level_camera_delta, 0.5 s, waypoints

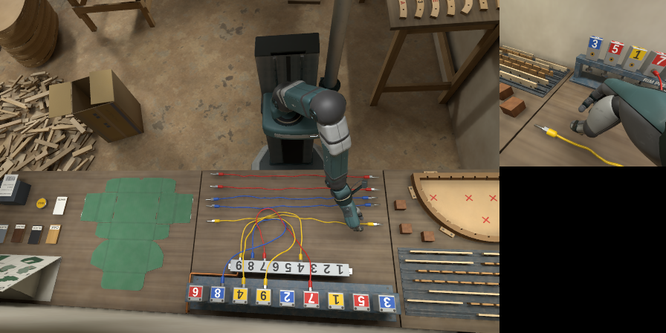R 270 1289 258, 49 87 -7, -9 -3 -100, 12, tips 15 28 124, 15 66 125, 7 43 74. Base. Camera 1388, -13 92 37, 99 14 0

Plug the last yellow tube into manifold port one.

R549568512505502487499t500500500i500500500m500500500 B500500500
